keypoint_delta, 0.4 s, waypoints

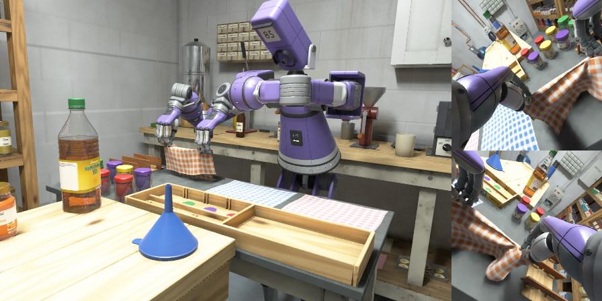R -214 206 1233, 0 100 0, -47 1 -88, 0, tips 15 44 122, 22 56 125, 4 55 123, -12 51 120. L -67 209 1131, 0 100 0, 62 0 79, 0, tips 17 -49 121, 21 -61 125, 4 -55 124, -13 -56 122. Base. Camera 333, 0 18 98, 100 -3 0

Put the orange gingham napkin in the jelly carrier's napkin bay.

R483508473499500500499500500t502511495i499491496m500498499r500500500 L479524468500499500500499500t501491496i499509497m500504498 B500500500
